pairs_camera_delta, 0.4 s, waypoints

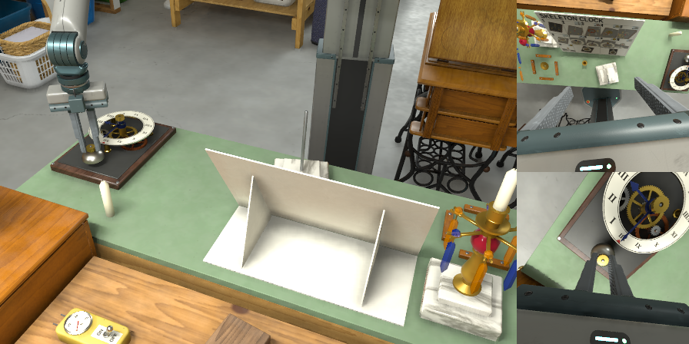R -424 -66 1240, -1 79 61, 98 -12 16, 23. L 112 -323 838, -1 79 61, -99 -11 12, 128. Base. Camera 788, 1 -79 -61

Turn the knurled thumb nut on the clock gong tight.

R: position x=-1 y=-1 z=+0 rotation rx=+0.0 ry=-23.1 rz=-17.6 grip=+15 | L: position x=+0 y=+0 z=+0 | base forward=+0 left=+0 turn_left=+0.0
